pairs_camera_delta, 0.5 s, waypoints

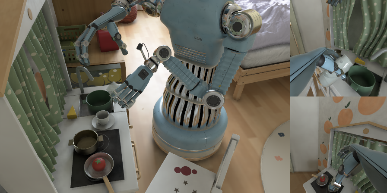R -120 -125 677, 25 94 22, -80 33 -51, 108, tips 16 23 126, 25 155 127, 7 155 127, -11 156 122, -28 156 103. L -110 -16 945, -60 44 67, 38 -58 72, 51, tips 20 -58 130, 30 -126 130, 8 -125 128, -13 -124 125, -30 -145 105. Camera 961, 0 -76 -65

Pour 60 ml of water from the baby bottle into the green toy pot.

R: position x=+0 y=+0 z=+0 middle middle_x=+0 middle_y=+0 middle_z=+0 | L: position x=-28 y=+1 z=+13 rotation rx=-5.2 ry=+8.8 rz=-8.8 grip=-16 thumb thumb_x=+0 thumb_y=-13 thumb_z=-1 index index_x=-1 index_y=+7 index_z=+0 middle middle_x=+1 middle_y=+6 middle_z=-1 ring ring_x=+0 ring_y=+7 ring_z=+0 little little_x=+0 little_y=+0 little_z=+0
